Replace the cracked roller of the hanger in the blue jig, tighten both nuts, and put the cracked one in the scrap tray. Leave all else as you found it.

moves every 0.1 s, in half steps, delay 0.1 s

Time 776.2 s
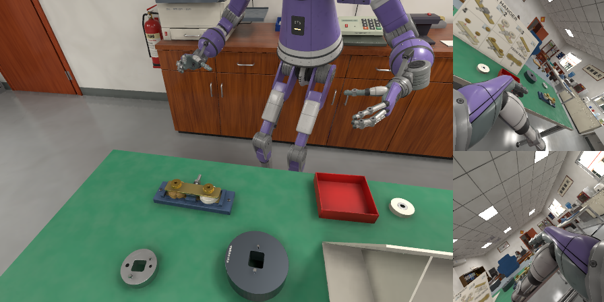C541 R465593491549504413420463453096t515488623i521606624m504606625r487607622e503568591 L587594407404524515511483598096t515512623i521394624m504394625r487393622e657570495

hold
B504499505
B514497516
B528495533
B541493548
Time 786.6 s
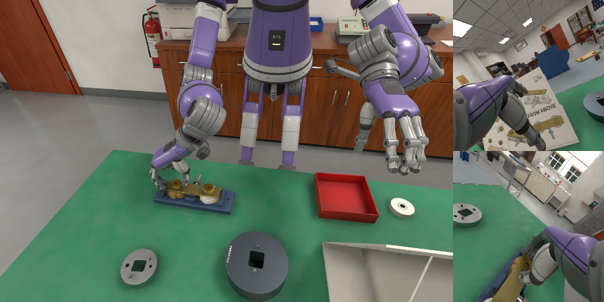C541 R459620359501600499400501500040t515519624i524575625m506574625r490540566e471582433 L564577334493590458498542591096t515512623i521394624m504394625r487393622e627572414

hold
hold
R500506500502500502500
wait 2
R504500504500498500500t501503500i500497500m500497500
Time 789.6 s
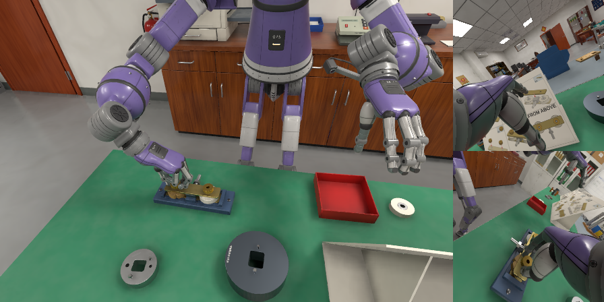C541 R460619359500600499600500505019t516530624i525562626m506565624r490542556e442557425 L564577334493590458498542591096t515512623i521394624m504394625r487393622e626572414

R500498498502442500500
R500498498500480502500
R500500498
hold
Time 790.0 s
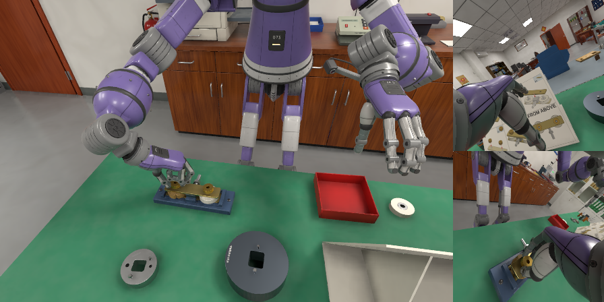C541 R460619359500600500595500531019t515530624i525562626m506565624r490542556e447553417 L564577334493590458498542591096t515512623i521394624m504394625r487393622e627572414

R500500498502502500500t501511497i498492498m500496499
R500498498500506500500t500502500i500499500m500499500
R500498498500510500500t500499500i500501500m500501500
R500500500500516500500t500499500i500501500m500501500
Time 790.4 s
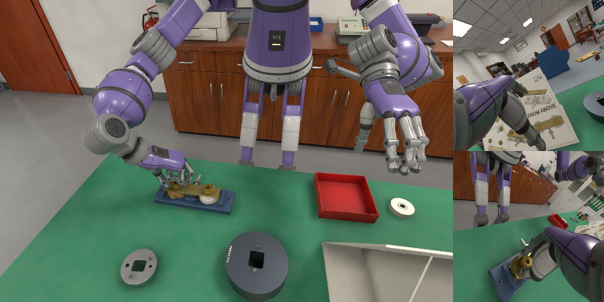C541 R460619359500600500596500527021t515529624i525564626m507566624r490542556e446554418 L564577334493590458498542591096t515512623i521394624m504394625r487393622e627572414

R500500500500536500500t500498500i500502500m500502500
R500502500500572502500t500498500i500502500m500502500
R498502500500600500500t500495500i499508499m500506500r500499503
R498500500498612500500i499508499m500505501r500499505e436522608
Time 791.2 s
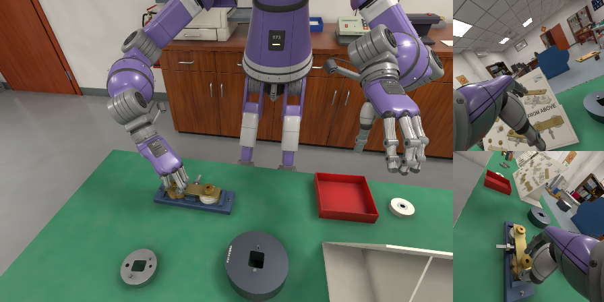C541 R460619359500600501558501419034t515523624i523573625m507572625r490540564e429561449 L564577334492590458498542591096t515512623i521394624m504394625r487393622e627572414

R502500498498590500500
R502500498498596500500r500500501
R500500500498606500500
R500500498498612502500
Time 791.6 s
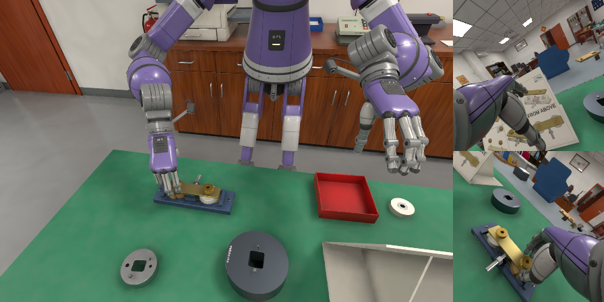C541 R460619359501600501493501400034t515523624i524571625m507572625r490540566e433568453 L564577334493591458498542591096t515512623i521394624m504394625r487393622e627572414

R500500498498616502500
R500500500500618502500
R500502500500618502500
R500502500502618502500
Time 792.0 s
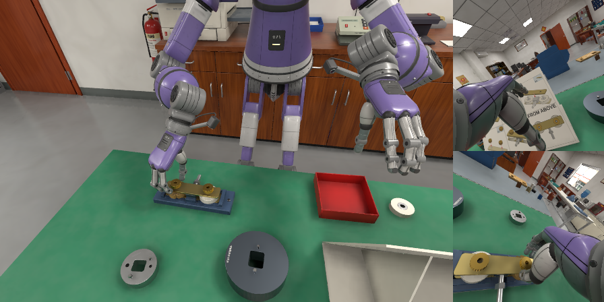C541 R460619359502600499421501438034t515523624i524571625m507572625r490540566e451580445 L564577334493590458498542591096t515512623i521394624m504394625r487393622e626572414

R502500500502616502500e598508418
R504500502502598502500
R504500502504554504500
R502502502504518502500
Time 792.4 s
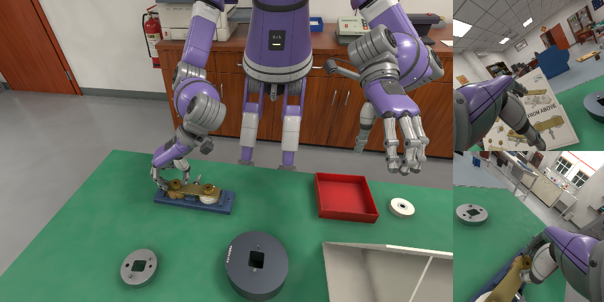C541 R460619359501600499400501499034t515523624i524571625m507571625r490540566e467581432 L564577334493591458498542591096t515512623i521394624m504394625r487393622e626572414

hold
hold
R502500500
hold
hold
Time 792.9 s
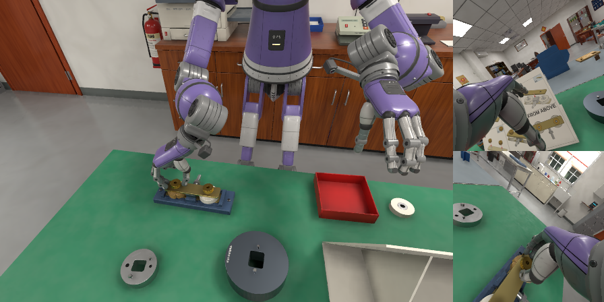C541 R460619359500600500400500500034t515523624i524571625m507571625r490540566e467581432 L564577334493590458498542591096t515512623i521394624m504394625r487393622e627572414

R500500500500498500500t500501500i500498500m500499500
R500500500500496500500t500505500i500495500m500495500
R500500500500496500500
R500500500500496500500t500504500i500495500m500495500
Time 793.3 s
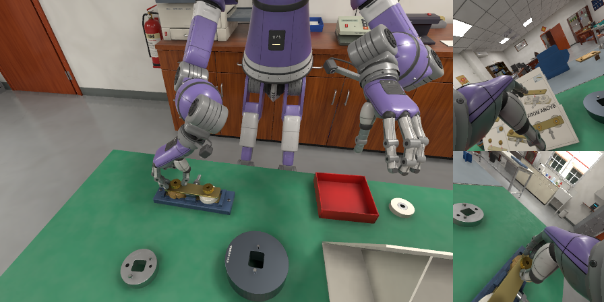C541 R460619359500600500400500498026t515526624i524567625m507568625r490540566e467581432 L564577334493590458498542591096t515512623i521394624m504394625r487393622e627572414

R500500500500496500500t500504500i500495500m500495500
R500500500500494500500t500499500i500495500m500495500
R500500500500490500500i500497500m499500500
R500502500500482500500t501507498i499498499m500498499r500500499
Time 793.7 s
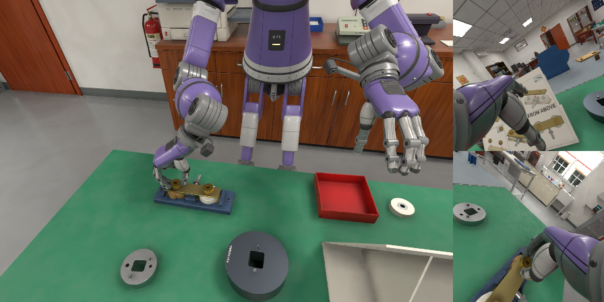C541 R460619359500600500400500493023t515526625i524563626m506564626r490540566e466581433 L564577334493590458498542591096t515512623i521394624m504394625r487393622e627572414

R500502500500446500500t501515497i499495498m500495498r500500497
R500500500500408500500t501513497e420498562
R498500502500386500500t500512497i499495498m500494497r500500497
R498500502500384500500t499513496i499494498m499493497r500500497
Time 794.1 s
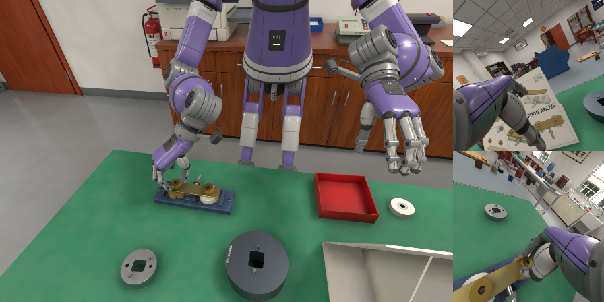C541 R460619359500600500419500441019t517529624i524562625m507564625r490540563e453580444 L564577334492591458498542591096t515512623i521394624m504394625r487393622e627572414

R498500500500384498500t499515496m499493497
R498500500502386498500t498515495i499493498m500492497r500500497e410440544
R496500500500384498500r500501497
R496500500500386498500
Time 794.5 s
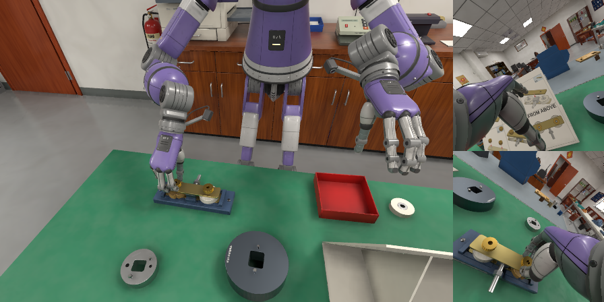C541 R460619359499600501489501401019t517529624i524562625m506564625r490540559e435570453 L564577334492590458498542591096t515512623i521394624m504394625r487393622e627572414

R496500500500396498500e450436490
R494500500500406498500t498515496i499494498m499492497r500501498
R494500500500406498500
R494500498500406498500
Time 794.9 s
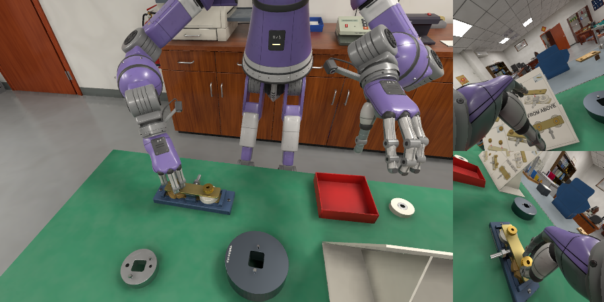C541 R460619359499600501558501418018t517530624i524562625m506564625r490542557e428560449 L564577334493590458498542591096t515512623i521394624m504394625r487393622e627572414

R496500498500404498500t497514496r500501499
R496500498500396500500
R496500498500388500500
R498500496502386500500
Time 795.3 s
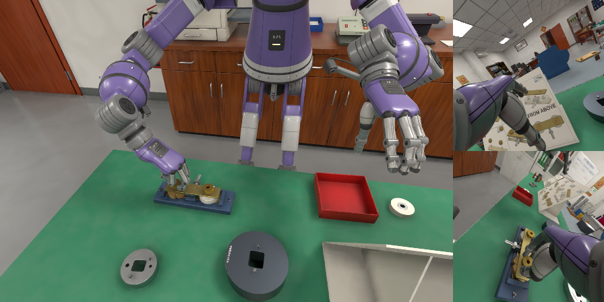C541 R460619359500600499598500478018t516530624i524563625m506564625r490543556e436558433 L564577334493590458498542591096t515512623i521394624m504394625r487393622e626572414

R498500496502390500500
R500500498502428500500
R500498498502470500500
hold
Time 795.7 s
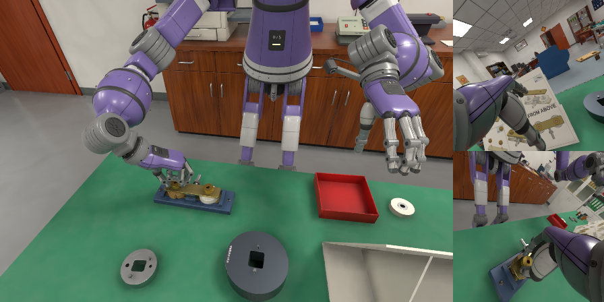C541 R460619359501600500595499530019t516530624i524563625m506564625r490543556e447553417 L564577334493590458498542591096t515512623i521394624m504394625r487393622e626572414

R500500498500500502500
Rt496514496
hold
Rt497510497i499495499m500493498
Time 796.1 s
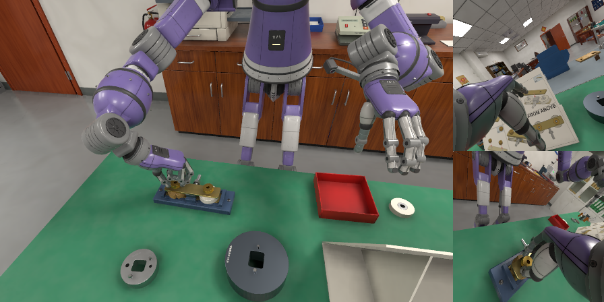C541 R460619359500600500595500531019t515530624i524562625m506564625r490543556e447553417 L564577334493590458498542591096t515512623i521394624m504394625r487393622e627572414

R500500498500504500500t500504499i500498500m500498499
R500498498500508500500t501500500i500501500m500501500
R500500498500516500500t501499500i500501500
R500500500500528500500t500498500i500502500m500501500
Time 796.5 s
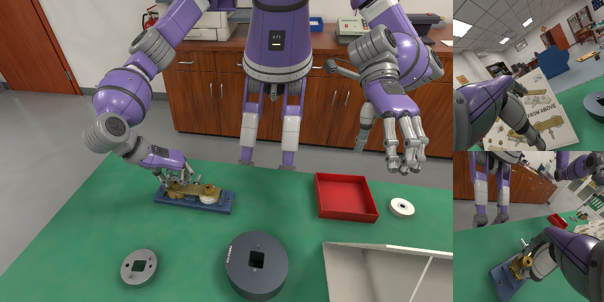C541 R460619359500600500597500525022t516528624i525564625m506566625r490543556e446554419 L564577334493590458498542591096t515512623i521394624m504394625r487393622e627572414

R500500500500560500500t500498500i500502500m500502500
R500500500500594500500t500495500i500505500m500505500r500499502e434524592
R498500500500610500500t499496500i499506500m500504500r500499505
R498500502498612500500r500498506
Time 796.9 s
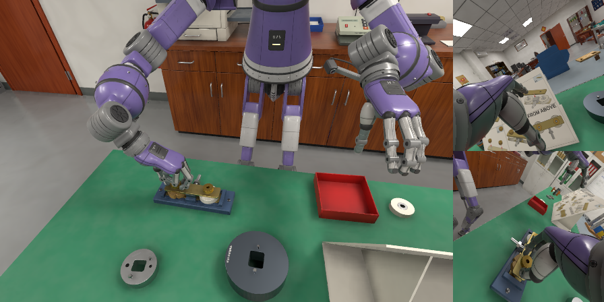C541 R460619359499600501594501467031t516524624i524569625m506571625r490542558e434558435 L564577334492590458498542591096t515512623i521394624m504394625r487393622e627572414

R500502502498608500500t499498500r500498506
R504500502498604498500r500499505e478520574
R504500500496598498500e498532558 L500500500
R502500500496596500500
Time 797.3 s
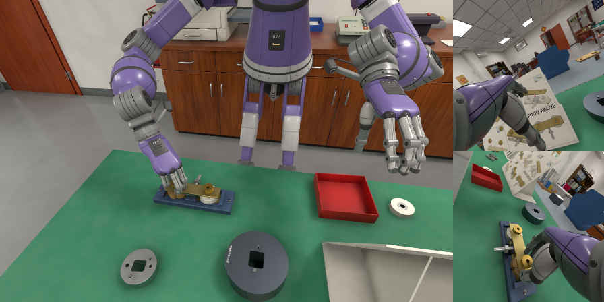C541 R460619360500600501546501411034t515522624i524572625m506571625r490540565e429562451 L564578334492591458498542591096t515512623i521394624m504394625r487393622e627572414

R500498498498594500500r500500501
R500500498498602500500
R500500498498612502500
R500500498498616502500
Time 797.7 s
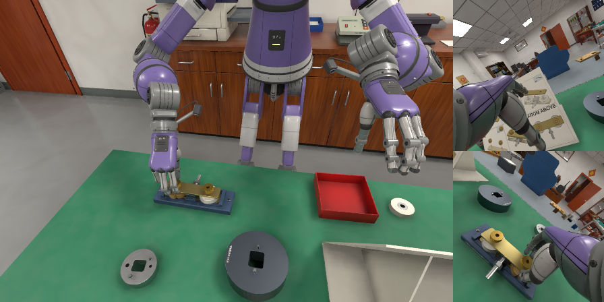C541 R460619359501600500474500403034t515522624i524572625m506571625r490540566e437572453 L564577334493590458498542591096t515512623i521394624m504394625r487393622e627572414

R498500500500616502500
R500502500502616502500
R500500500502616502500
R502500500502616502500e598510420
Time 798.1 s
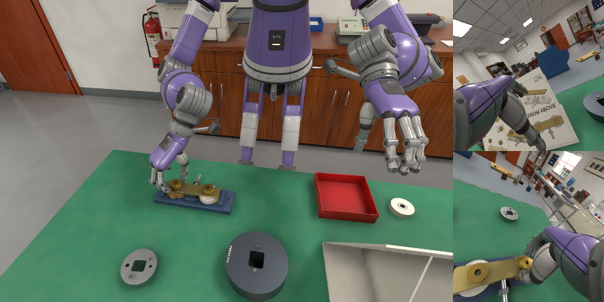C541 R460619359502600499411501454034t515522624i524572625m506571625r490540566e457582442 L564577334493591458498542591096t515512623i521394624m504394625r487393622e626572414

R502500502502602502500
R504500502502560504500
hold
hold
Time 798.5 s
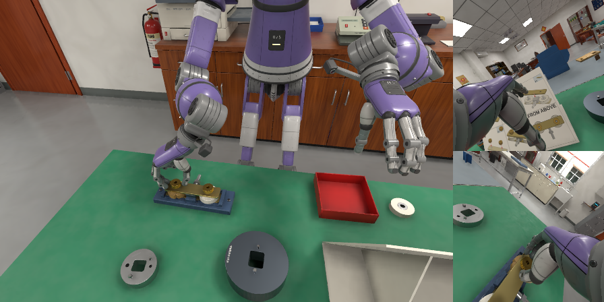C541 R460619359500600499400500500034t515522624i524572625m506571625r490540566e468581432 L564577334493591458498542591096t515512623i521394624m504394625r487393622e627572414

R500500502502500500500
Rt500504500i500496500m500496500
R500500500500498500500t500505500i500495500m500495500
R500500498500496500500i500495500m500495500
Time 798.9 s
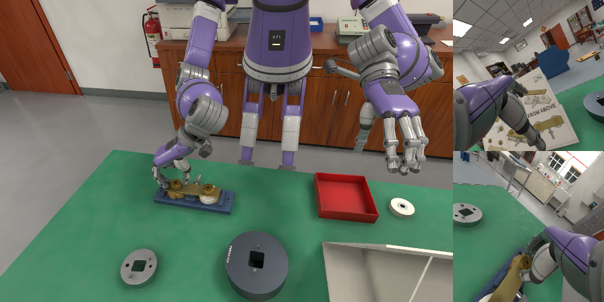C541 R460619359500600500400500500028t515525624i524569625m506568625r490540566e468581432 L564577334493590458498542591096t515512623i521394624m504394625r487393622e627572414

R500500500500494500500t500504500i500495500m500495500
Rt500499500i500495500m500495500
R500502500500496500500i500495500m500495500
R500500500500494500500i500500499m500497500
